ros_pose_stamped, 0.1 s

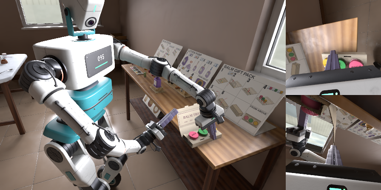R 466 153 124, 52 70 48, -66 69 -29, 1. L 671 125 40, 28 26 -93, -66 -64 -38, 0. Base. Camera 572 -641 628, -30 83 -46, 94 34 1
right_pose: {position: {x: 0.4656, y: 0.1530, z: 0.1244}, orientation: {x: -0.302, y: 0.409, z: 0.253, w: 0.823}}
right_gripper: {position: 0.0013}
left_pose: {position: {x: 0.6713, y: 0.1249, z: 0.0401}, orientation: {x: -0.903, y: 0.383, z: -0.080, w: 0.175}}
left_gripper: {position: 0.0000}
base: {forward: 0.0000, left: 0.0000, turn_left: 0.000}

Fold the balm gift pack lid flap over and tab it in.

right_pose: {position: {x: 0.4766, y: 0.1430, z: 0.1297}, orientation: {x: -0.185, y: 0.463, z: 0.326, w: 0.803}}
right_gripper: {position: 0.0003}
left_pose: {position: {x: 0.6706, y: 0.1263, z: 0.0330}, orientation: {x: -0.904, y: 0.383, z: -0.077, w: 0.173}}
base: {forward: 0.0001, left: 0.0000, turn_left: 0.000}
